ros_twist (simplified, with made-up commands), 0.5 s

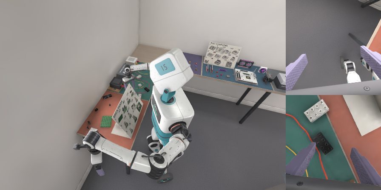R 245 -559 881, -6 16 -99, 89 46 2, 84. L 532 256 1148, 0 0 -100, 0 -100 0, 128. Base. Camera 400 601 2029, -17 -67 -73, -98 21 4

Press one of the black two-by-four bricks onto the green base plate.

right_twist: {linear: {x: -0.024, y: -0.011, z: 0.000}, angular: {x: -0.01, y: 0.01, z: -0.73}}
right_gripper: {position: 0.084}
left_twist: {linear: {x: 0.000, y: 0.000, z: 0.000}, angular: {x: 0.00, y: 0.00, z: 0.00}}
left_gripper: {position: 0.128}
cmd_vel: {linear: {x: 0.000, y: 0.000}, angular: {z: 0.000}}
